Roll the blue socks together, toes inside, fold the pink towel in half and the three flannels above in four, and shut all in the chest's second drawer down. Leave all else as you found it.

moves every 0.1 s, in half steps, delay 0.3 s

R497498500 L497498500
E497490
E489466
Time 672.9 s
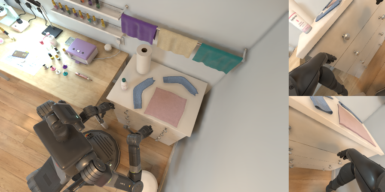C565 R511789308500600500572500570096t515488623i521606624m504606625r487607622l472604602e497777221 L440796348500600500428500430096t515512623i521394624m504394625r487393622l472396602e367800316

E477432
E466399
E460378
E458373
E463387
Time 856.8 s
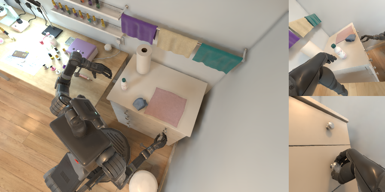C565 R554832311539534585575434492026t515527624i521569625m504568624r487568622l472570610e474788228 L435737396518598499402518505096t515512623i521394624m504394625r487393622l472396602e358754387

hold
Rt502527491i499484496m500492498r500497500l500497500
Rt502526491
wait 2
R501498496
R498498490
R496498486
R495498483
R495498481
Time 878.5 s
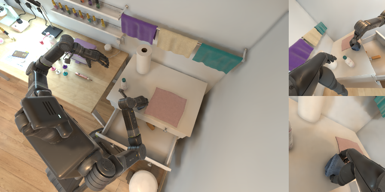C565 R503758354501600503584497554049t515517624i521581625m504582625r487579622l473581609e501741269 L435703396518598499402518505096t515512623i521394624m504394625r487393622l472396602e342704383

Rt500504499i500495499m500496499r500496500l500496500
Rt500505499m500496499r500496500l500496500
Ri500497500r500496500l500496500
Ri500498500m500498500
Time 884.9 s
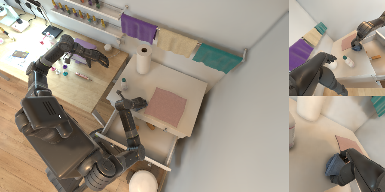C565 R500760353505600505586493550045t515518624i521578626m504578625r488576621l472578609e500742267 L435703396518598499402518505096t515512623i521394624m504394625r487393622l472396602e342704383

R501498498t500508499m500495500r500496500l500496500
R501496498t500506499i500495499m500496500r500496500l500496500
R501494498t500505499i500496499m500496500r500496500l501496500
R501492498t500505500i500495500m500496500r500496500l501496500
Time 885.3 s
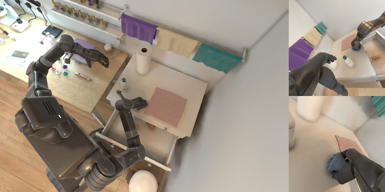C565 R500760353505600505586493550025t516531622i521569625m504572624r488571621l472573609e500742267 L435703396518598499402518505096t515512623i521394624m504394625r487393622l472396602e342704383

Rt500504500i500496500r500497500
Rt500505499i500496500m500497500r500497500l500497500
Rt500506498i500495499m500496499r500496500l500497500
Ri500495499l500497500
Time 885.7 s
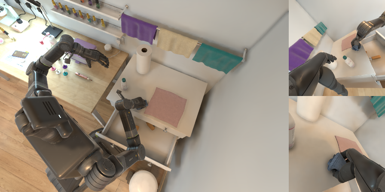C565 R500760353505600505586493550016t516536622i521566624m504568624r488566621l473568609e500742268 L435703396518598499402518505096t515512623i521394624m504394625r487393622l472396602e342704383

Ri500495499m500497500
Rt501506499i500495499m500497500l500498500
Ri500495499r500499500
Rt501507498i500494498m500497499r500498500
R501492498m500496499l500498500
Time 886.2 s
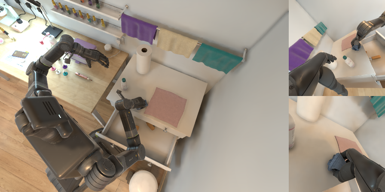C565 R500759353505600505586493550012t516537622i521564625m504564625r488562621l473563609e500742268 L435703396518598499402518505096t515512623i521394624m504394625r487393622l472396602e342704383

R501484498t500508497r500498500
R501470498t500508498
R498460499
R498452499
R497452497500496500500i499494499r500499500
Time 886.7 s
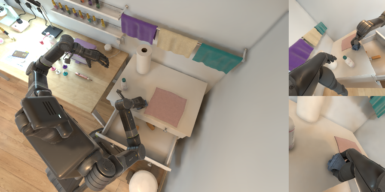C565 R500758353505600505586493550011t516537622i521563624m504563625r488560622l473561609e500742268 L435703396518598499402518505096t515512623i521394624m504394625r487393622l472396602e342704383

R495450493501492498500e516486513
R490452490503486497500i500493499
R489458488503484497500t501509497m500496499r500499500l500499500
R489468488503486497500i500493498r500498500
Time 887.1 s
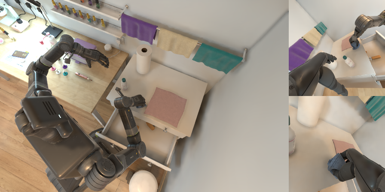C565 R500749353505600505585493552011t516537623i521563625m504563625r487560622l473561609e501740272 L435703396518598499402518505096t515512623i521394624m504394625r487393622l472396602e342704383

R492480491501492498500l500499500
hold
R498496499i500493498
hold
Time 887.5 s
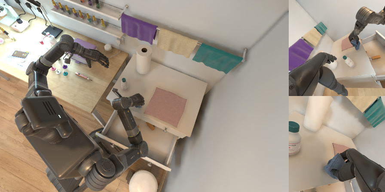C565 R498741351507599508580490559011t516537623i521563625m504562625r487558622l473560609e503738272 L435703395518598499402518505096t515512623i521394624m504394625r487393622l472396602e342704383

hold
hold
Rt500510497
hold
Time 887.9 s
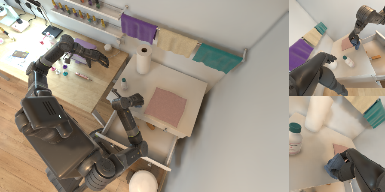C565 R497741351507599508579490560011t516537623i521562625m504562625r487558622l472560609e504738273 L435703396518598499402518505096t515512623i521394624m504394625r487393622l472396602e342704383

hold
Rm500496499l500499500
hold
Ri499492498
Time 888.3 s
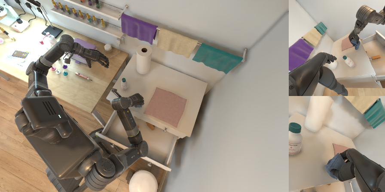C565 R497741351507599508580490560010t516537623i521563625m504562625r487558622l472559609e504738273 L435703396518598499402518505096t515512623i521394624m504394625r487393622l472396602e342704383

Rr500499500
hold
Rm500496499
Rt500511497
hold
Rt500511496r500499500l500499500
Ri500491497m500495498r500498500
Rt500511496
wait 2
R492498488502496501500
R482500478500492503500
R469502462499486504500
R461504453498482506500
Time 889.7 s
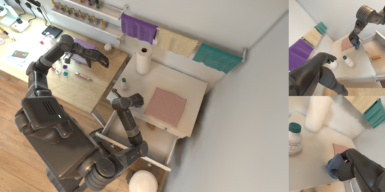C565 R497741351507599508579490560010t516537623i521562625m504561625r487556622l472558609e504738273 L435703396518598499402518505096t515512623i521394624m504394625r487393622l472396602e342704383

R450506444497476507500
R446512443497472507500e501516454
R448518450497468507500e505512450
R454526458498466506500i500492498e507510447
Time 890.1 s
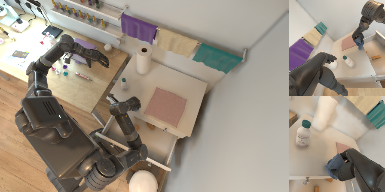C565 R490742344503600508573493568010t517537623i521562625m504561625r487556622l472558609e503740268 L435703396518598499402518505096t515512623i521394624m504394625r487393622l472396602e342704383

R458538466498464506500
R460548470498464506500
R465558474499464504500
R466564475499464504500
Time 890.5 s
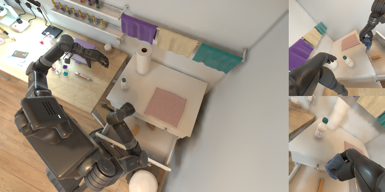C565 R480746334497600506557497582010t517537623i521562625m504561625r487556622l472558609e503743258 L435703395518598499402518505096t515512623i521394624m504394625r487393622l472396602e342704383

R471566479499464504500
R475564480501464506500
R481560482503464505500
R484558479507462503500
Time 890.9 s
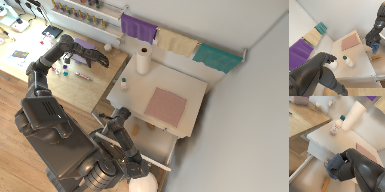C565 R472758329494600503535499594009t518537623i521562625m504560625r487556622l472558609e505744246 L435703395518598499402518505096t515512623i521394624m504394625r487393622l472396602e342704383

R488552480509464502500
R488550480510464503500
R488550483510466503500e529474464
R488552483512466502500
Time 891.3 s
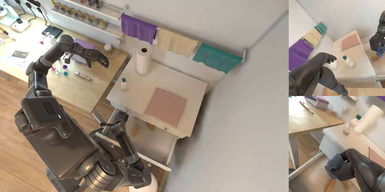C565 R468769326491599504511497599009t518537623i521562625m504560625r487556622l472558609e508742234 L435703395518598499402518505096t515512623i521394624m504394625r487393622l472396602e342704383

R491552485512464502500
R493552484510464503500
R494552485510464503500
R493554484510464503500
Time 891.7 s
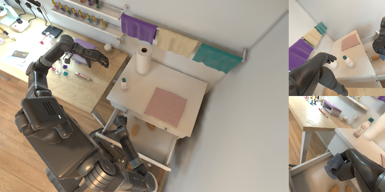C565 R465780322488599508488490599009t518537623i521562626m504560625r487556622l472558609e513737227 L435703395518598499402518505096t515512623i521394624m504394625r487393622l472396602e342704383

R494558485512466504500
R493560484512466507500
R493562484514466509500
R493562487514468511500
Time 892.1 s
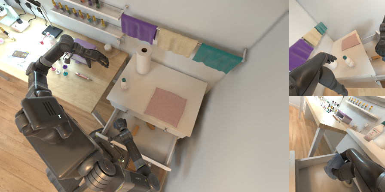C565 R463790320484598511464484592009t518537623i521562626m504560625r487556622l472558609e518732226 L435703395518598499402518505096t515512623i521394624m504394625r487393622l472396602e342704383

R493558489512472510500
R502552491509476508500
R502548491509478505500
R503548490509478505500e500472608
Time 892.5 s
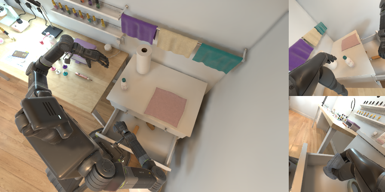C565 R461803317475596516446473580008t518537623i521562626m504560625r487556622l472558609e526726234 L435703395518598499402518505096t515512623i521394624m504394625r487393622l472396602e342704383

R497546487508478506500e484496577
R496536489505480507500e481508549
R496528492503486505500e483512530
R498514493503492503500e490508515
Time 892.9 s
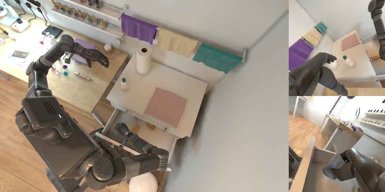C565 R461812316469593518436466569008t518538623i521562626m504560625r487556622l472558609e532717258 L435703396518598499402518505096t515512623i521394624m504394625r487393622l472396602e342704383

hold
hold
R500498500
hold
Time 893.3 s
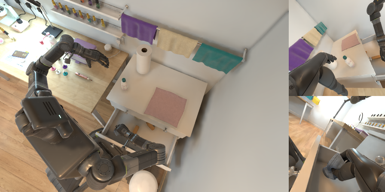C565 R461817314465592518432462563008t518538623i521562626m504560625r487556622l472558609e529719265 L435703396518598499402518505096t515512623i521394624m504394625r487393622l472396602e342704383

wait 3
R501500498
R501506498
R503510497500498500500
R503512497e493508499
R504510498500498500500e495508496
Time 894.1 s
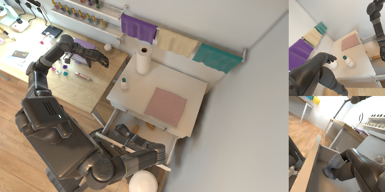C565 R461817315465592518432462563008t518538623i521562626m504560625r487556622l472558609e528718266 L435703396518598499402518505096t515512623i521394624m504394625r487393622l472396602e342704383

R504510498
R504510498500498500500
R504510495
R505512497500498500500
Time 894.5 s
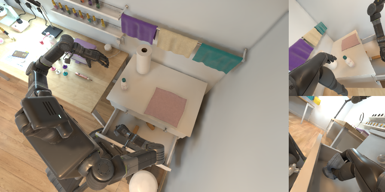C565 R461820314465592517431462562008t518538623i521562626m504560625r487556622l472558609e527720266 L435703396518598499402518505096t515512623i521394624m504394625r487393622l472396602e342704383

R505510497500498500500e494508498
R504510498e494510495
R505510497500498500500
R505510497
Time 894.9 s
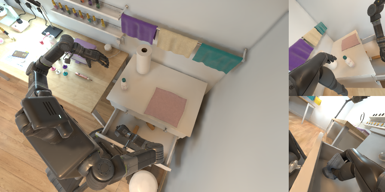C565 R462822314465592517431462561008t518538623i521562626m504560625r487556622l472558609e526721266 L435703396518598499402518505096t515512623i521394624m504394625r487393622l472396602e342704383

R505510497500498497500
R507510495
R507510495498498496500e497506497
R507510495497498497500e497506495
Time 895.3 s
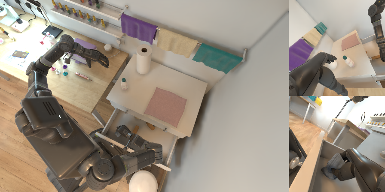C565 R463824314465592516430463561008t518538623i521562626m504560625r487556622l472558609e525723266 L435703396518598499402518505096t515512623i521394624m504394625r487393622l472396602e342704383

R508508496497498497500
R508508496497498497500
R508508496
R507508495498500496500
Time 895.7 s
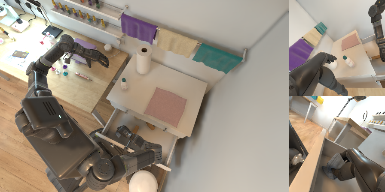C565 R464827313467593514428465561008t518538623i521562626m504560625r487556622l472558609e524724266 L435703396518598499402518505096t515512623i521394624m504394625r487393622l472396602e342704383

R508508493498500496500e499504494
R507508495497498497500e498504496
R508508493497498497500
R507506495497498497500
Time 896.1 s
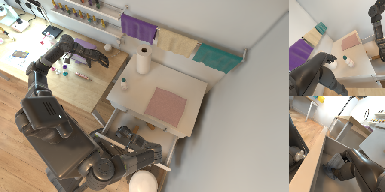C565 R465828312469594513427468561008t518538623i521562626m504560625r487556622l472558609e524724266 L435703396518598499402518505096t515512623i521394624m504394625r487393622l472396602e342704383

R508508493498498496500
R508508496498498496500
R507508495498498496500
R507506495498498496500e498502496
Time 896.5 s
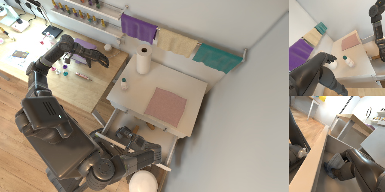C565 R467830311470595510426470560008t518538623i521562626m504560625r487556622l472558609e524724266 L435703396518598499402518505096t515512623i521394624m504394625r487393622l472396602e342704383

R508508493497498495500e499504494
R508508493e499502494
R507508495497498495500e499502502
R507506495497498495500e499498504
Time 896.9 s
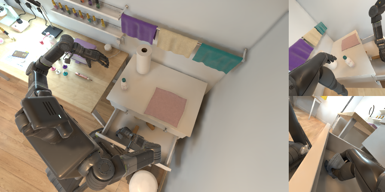C565 R468832310473596509424473560008t518538623i521562626m504560625r487556622l472558609e523725266 L435703396518598499402518505096t515512623i521394624m504394625r487393622l472396602e342704383

R507508495497498495500
R508508493497500495500
R507508495497498495500
R507506495495498493500
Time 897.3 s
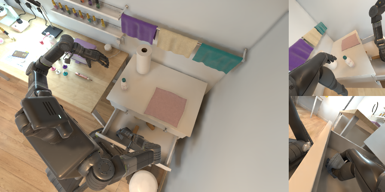C565 R470834309476597506423478560008t518538623i521562626m504560625r487556622l472558609e523725266 L435703396518598499402518505096t515512623i521394624m504394625r487393622l472396602e342704383

R508506496496498492500
R509506495496498492500
R507504495497498495500
R505504497
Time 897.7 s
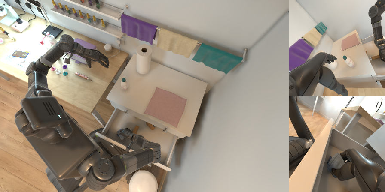C565 R471836308480598503422483560008t518537623i521562626m504560625r487556622l472558609e523725267 L435703396518598499402518505096t515512623i521394624m504394625r487393622l472396602e342704383

hold
hold
hold
hold
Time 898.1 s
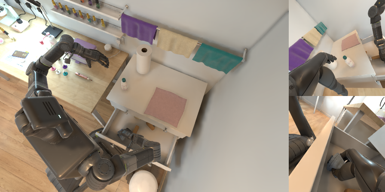C565 R472837308484599501421486559008t518537623i521562626m504560625r487556622l472558609e523724269 L435703396518598499402518505096t515512623i521394624m504394625r487393622l472396602e342704383

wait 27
R500498500500500497500
R500500500498500496500
R499500502496500492500
R497502500493500489500
R496502502491500485500
R496504505490500484500
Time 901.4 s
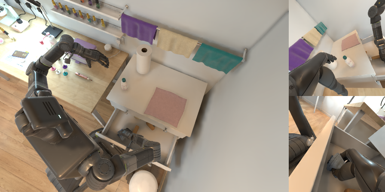C565 R472837308485599500421488559008t518537623i521562626m504560625r487556622l472558609e523724269 L435703396518598499402518505096t515512623i521394624m504394625r487393622l472396602e342704383

R496504505489498481500
R495504503489498481500
R495504503488500480500
R493506505487500481500
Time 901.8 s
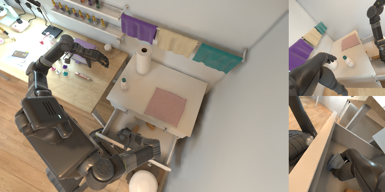C565 R472838308494600495420498560008t518537623i521562625m504560625r487556622l472558609e522722273 L435703396518598499402518505096t515512623i521394624m504394625r487393622l472396602e342704383

R492506507488500483500
R493504505490500484500e480498530
R493504502491500485500
R493504502491498485500
